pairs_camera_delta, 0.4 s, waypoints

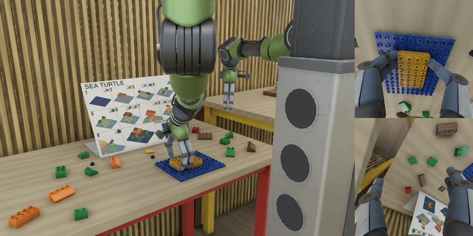R 223 -68 1255, 1 96 27, -24 26 -94, 126, tips 0 -75 146, 12 74 147, -12 74 147. L 3 148 991, 2 96 26, -57 -20 79, 57, tips 0 36 144, 12 -38 146, -12 -38 146. Base. Camera 438, -1 -96 -27

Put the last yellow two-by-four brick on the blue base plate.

R: position x=+0 y=+0 z=+1 thumb thumb_x=+0 thumb_y=+0 thumb_z=+0 index index_x=+0 index_y=+0 index_z=+0 middle middle_x=+0 middle_y=+0 middle_z=+0 | L: position x=+0 y=+21 z=-2 rotation rx=-1.0 ry=+0.1 rz=-0.2 grip=-15 thumb thumb_x=+0 thumb_y=-35 thumb_z=-13 index index_x=+0 index_y=+31 index_z=-8 middle middle_x=+0 middle_y=+31 middle_z=-8 | base forward=+0 left=+0 turn_left=+0.0
